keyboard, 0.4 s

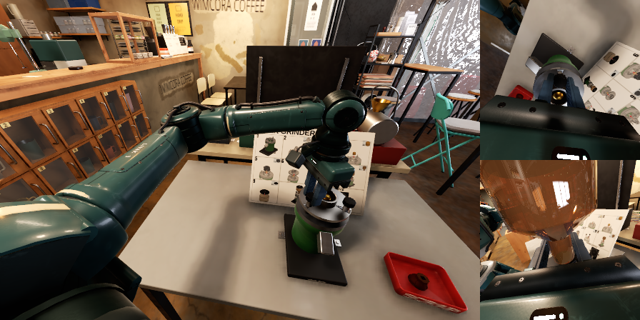R 479 215 161, -78 -1 63, 63 0 78, 42. L 175 308 292, 0 100 0, -21 0 98, 24. Base. Head 29 35. Camera 528, 0 57 82, 100 0 0

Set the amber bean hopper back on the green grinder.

R> x10 L> q17 z15
